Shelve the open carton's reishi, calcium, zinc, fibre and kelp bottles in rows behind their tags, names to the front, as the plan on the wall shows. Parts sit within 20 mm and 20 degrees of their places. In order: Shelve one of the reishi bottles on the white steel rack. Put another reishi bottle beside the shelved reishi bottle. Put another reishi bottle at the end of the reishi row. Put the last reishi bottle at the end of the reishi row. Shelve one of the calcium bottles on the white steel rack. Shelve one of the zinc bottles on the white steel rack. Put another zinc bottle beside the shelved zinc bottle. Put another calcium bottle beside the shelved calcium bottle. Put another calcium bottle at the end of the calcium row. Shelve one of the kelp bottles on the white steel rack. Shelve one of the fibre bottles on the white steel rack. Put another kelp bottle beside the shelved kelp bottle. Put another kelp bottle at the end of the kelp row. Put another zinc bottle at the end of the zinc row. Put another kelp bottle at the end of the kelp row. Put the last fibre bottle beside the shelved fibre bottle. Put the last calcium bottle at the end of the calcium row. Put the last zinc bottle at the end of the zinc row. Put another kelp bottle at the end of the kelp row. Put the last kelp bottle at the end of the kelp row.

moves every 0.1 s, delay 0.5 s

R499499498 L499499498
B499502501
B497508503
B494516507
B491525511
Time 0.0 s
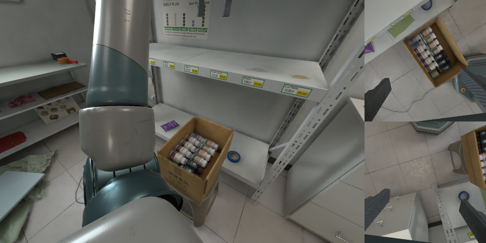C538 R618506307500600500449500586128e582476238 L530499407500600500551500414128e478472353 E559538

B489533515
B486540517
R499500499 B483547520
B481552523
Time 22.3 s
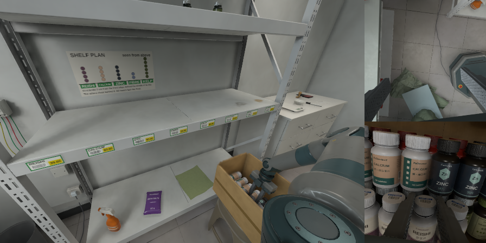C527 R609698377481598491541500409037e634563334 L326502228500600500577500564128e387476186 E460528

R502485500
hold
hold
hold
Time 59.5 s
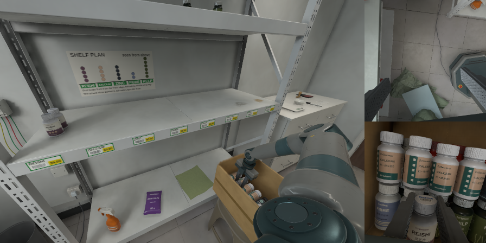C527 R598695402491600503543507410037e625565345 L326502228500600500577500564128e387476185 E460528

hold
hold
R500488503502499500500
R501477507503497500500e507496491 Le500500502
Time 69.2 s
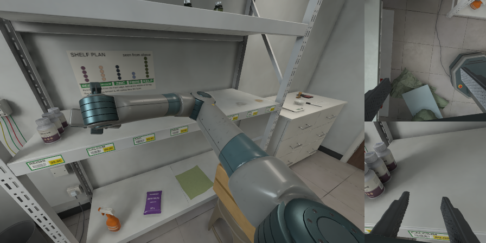C527 R420566371444553564583533545058e525546376 L326502228500600500577500564128e388476185 E460528

R572536509481511497500
R570538511481511497500
R569539512482511497500
R568539512483511497500
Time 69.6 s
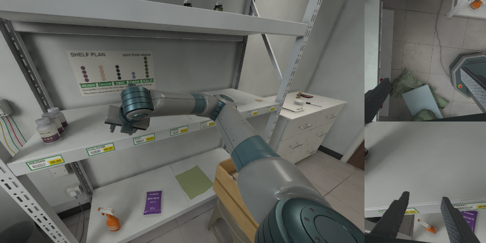C527 R443574372450567554586540530058e546551379 L326502228500600500577500564128e388476185 E460528

R568539510484512497500
R568540508484512498500
R568540507485512498500
R568539505486512498500
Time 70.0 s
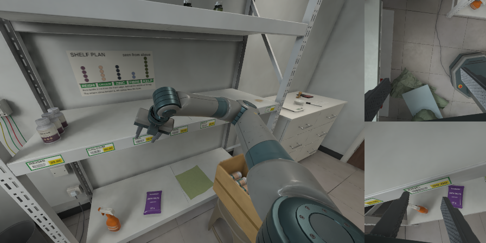C527 R465585375457579544590542512058e569556377 L326502228500600500577500564128e388476186 E460528

R568539503487513498500
R568538500488513498500
R568538498489513499500
R568538497489513499500
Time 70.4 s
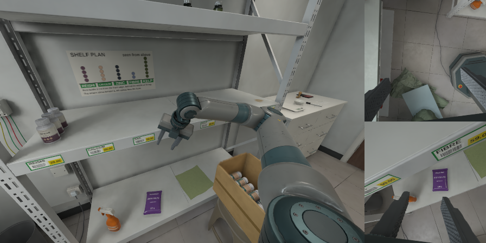C527 R486598379464587534591540493058e591561370 L326502228500600500577500564128e388476186 E460528

R568537496489513498500
R569537495489513498500
R568536494490513498500
R569536492491514498500e532484457
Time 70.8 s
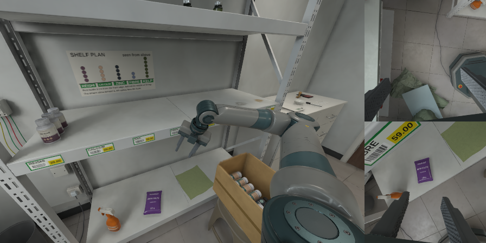C527 R507611381470592525590536475058e612561358 L326502228500600500577500564128e387476186 E460528

R569535492491514498500
R569535491491514498500
R569534490491514498500
R570534490491514498500
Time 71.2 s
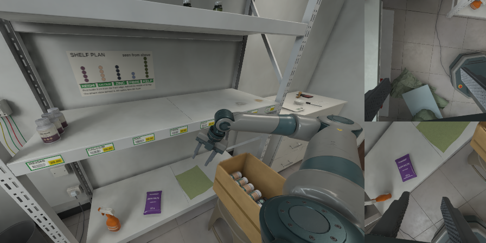C527 R528623380474595517585531458058e627557343 L326502228500600500577500564128e387476186 E460528

R570533489492514497500e515487469
R570533488492514497500
R570533487492514497500
R570532487492514497500
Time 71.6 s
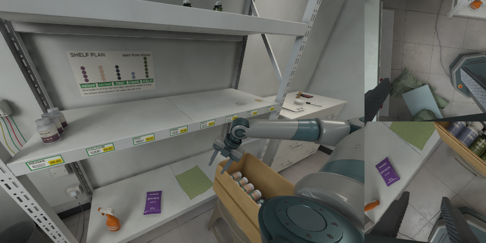C527 R550635378478597511579525443058e637551329 L326502228500600500577500564128e387476186 E460528

R570531487493515497500
R569531486494515497500e506495484
R568530485494515497500e506497485
R564528486494513497500e505501489
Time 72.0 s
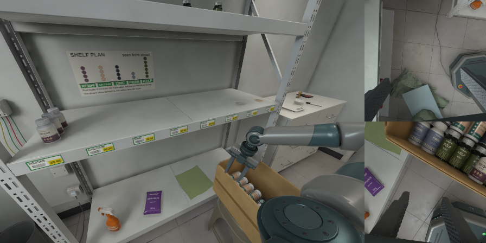C527 R572645375481598505569517430058e642546319 L326502228500600500577500564128e387476186 E460528

R558524487495512497500
R548520489496510497500
R536514491497508497500
R522508494
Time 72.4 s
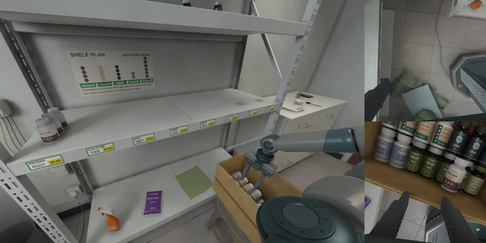C527 R593656371484599499557509419058e645543313 L326502228500600500577500564128e387476187 E460528

hold
hold
hold
R501499499500500500500
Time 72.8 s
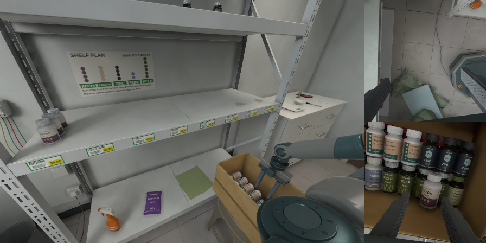C527 R612665367486599495546502411058e646544310 L326502228500600500577500564128e387476186 E460528

hold
hold
hold
hold
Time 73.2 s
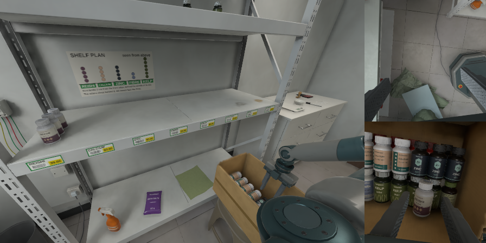C527 R618667366487599494542500409058e646544309 L326503228500600500577500564128e387476186 E460528

hold
R498499499
hold
hold
R499499499
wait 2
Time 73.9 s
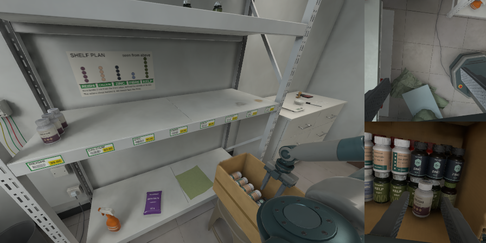C527 R618667366487599494542500409058e646544309 L326503228500600500577500564128e387476186 E460528

R499509498500500498490
R497520498499500497500
R495534498498500495500
R495542499498500494500
R495546498498500494500
R496545497498500495500
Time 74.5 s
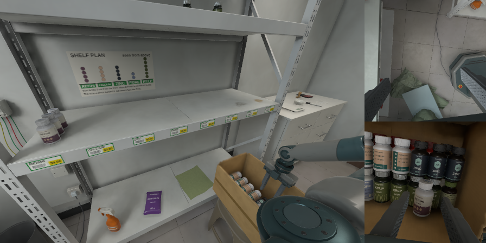C527 R617667366487599494542500409058e646544309 L326503228500600500577500564128e387476186 E460528

R498539497499500496500
R498533496
R499527497
R499524497
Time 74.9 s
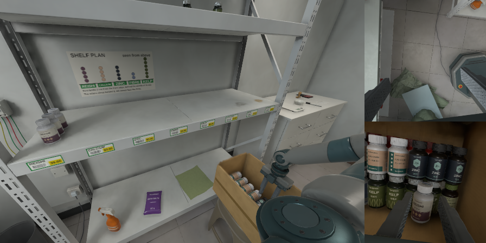C527 R616676366492599492542497409048e643547317 L326503228500600500577500564128e387476186 E460528

R499521497
R500518498
hold
R500505499
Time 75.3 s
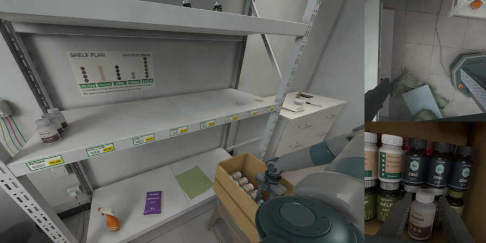C527 R615689365496599491542493409048e638553327 L326502228500600500577500564128e387476186 E460528

hold
hold
hold
R500499499500500500460
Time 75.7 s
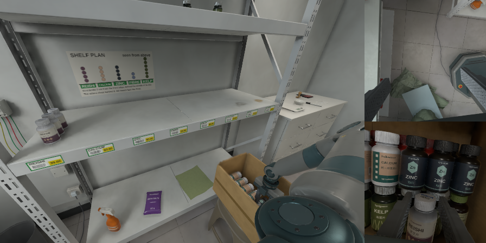C527 R615697364497600491542493409048e635556332 L326503228500600500577500564128e387476186 E460528

R500499499500500500460
R500499499500500500460
R500499499500500500490
R500499499500500500490
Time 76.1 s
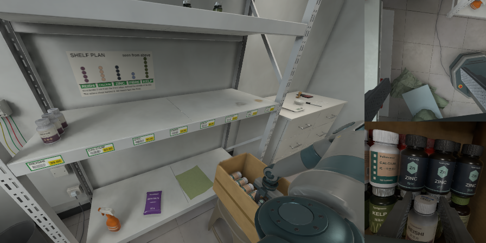C527 R615698364497600491542493409048e635557333 L326502228500600500577500564128e387476186 E460528

R501497500500500500490
R503494501
R504488501
R504481501e509492486
R504473501e512488480
R505468501e513488478
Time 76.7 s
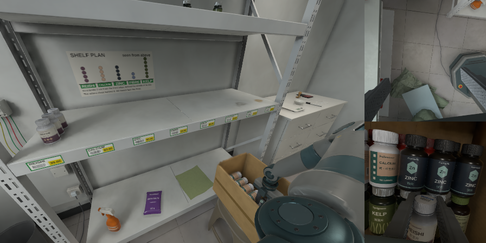C527 R615698364497600491542493409037e635557333 L326502228500600500577500564128e387476186 E460528

R504469501
R504473501
R502482501
R501489500
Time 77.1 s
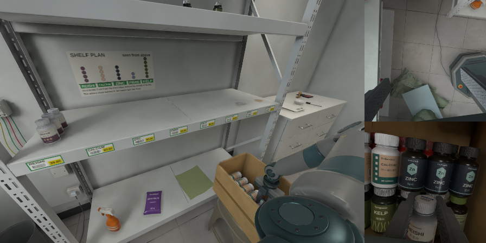C527 R616695364497600491542493409037e636556331 L326502228500600500577500564128e387476186 E460528

hold
hold
hold
R500490505502498500500
